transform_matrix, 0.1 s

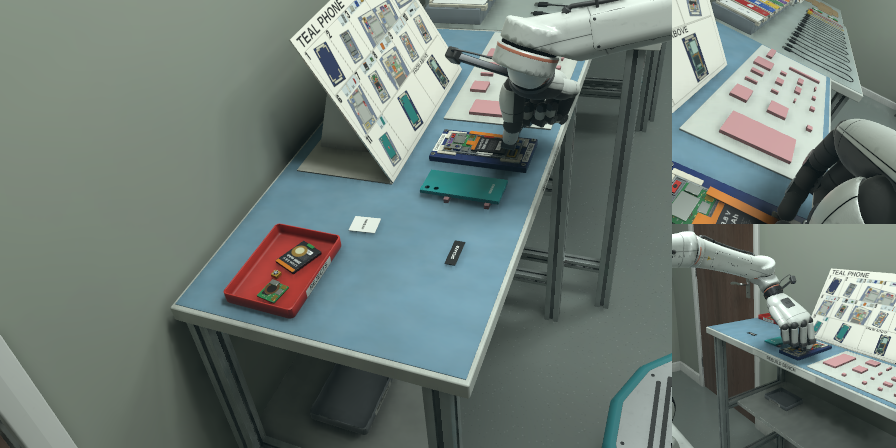R 539 -56 18, 17 -2 -99, -10 -99 0, 0, tips 24 55 155, 26 78 157, 9 62 94, -14 58 84, -30 58 75. Base. Camera 300 976 710, 41 -66 -63, -90 -41 -15
matrix: 0.980 -0.102 0.171 0.539 -0.100 -0.995 -0.020 -0.056 0.172 0.003 -0.985 0.018; gripper: 0.000; thumb: 0.024 0.055 0.155; index: 0.026 0.078 0.157; middle: 0.009 0.062 0.094; ring: -0.014 0.058 0.084; little: -0.030 0.058 0.075
base: 0.000 0.000 0.000

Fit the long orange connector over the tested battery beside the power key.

matrix: 0.983 -0.076 0.170 0.539 -0.075 -0.997 -0.008 -0.056 0.170 -0.005 -0.985 0.021; thumb: 0.025 0.061 0.152; index: 0.027 0.073 0.154; middle: 0.009 0.062 0.091; ring: -0.015 0.059 0.081; little: -0.030 0.058 0.073
